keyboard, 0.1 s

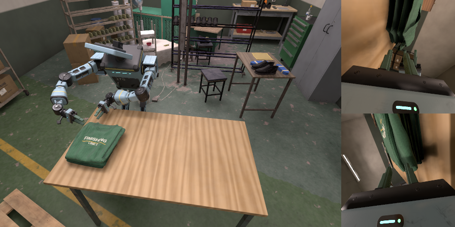R -664 946 1002, 90 30 -33, -28 95 12, 36. L -589 980 1103, -36 25 -90, -9 -97 -24, 31. Base. Camera 1045, 1 65 76, 100 -1 0

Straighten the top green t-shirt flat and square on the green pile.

R> d3 f1 s2
